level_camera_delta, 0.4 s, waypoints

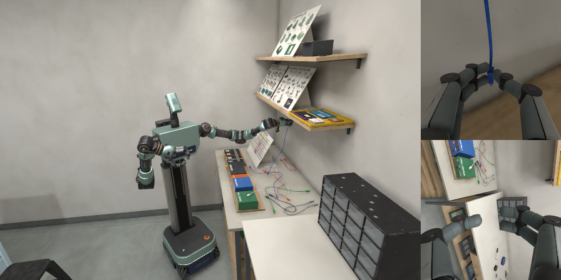R -162 507 1058, 83 53 19, 55 -84 -5, 24, tips 0 -21 129, 12 20 131, -12 20 131. L 592 522 1672, 85 12 52, -48 -24 84, 3, tips 0 10 145, 12 -10 147, -12 -10 147. Base. Camera 1800, -3 35 93, 100 8 0

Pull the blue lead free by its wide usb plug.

R500500500500500500501t500500500i500500500m500500500 L497492497502497496497t500487494i500510496m500511495 B500500500
